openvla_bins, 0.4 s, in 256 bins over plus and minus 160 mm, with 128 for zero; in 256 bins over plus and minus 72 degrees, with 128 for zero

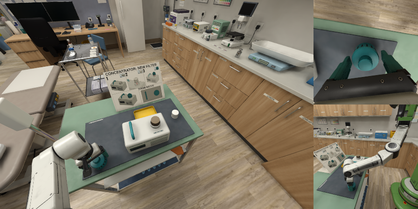R -312 295 551, 0 67 74, -75 49 -44, 85. Camera 654, 0 -67 -74

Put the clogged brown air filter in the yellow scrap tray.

128 128 129 128 128 128 229
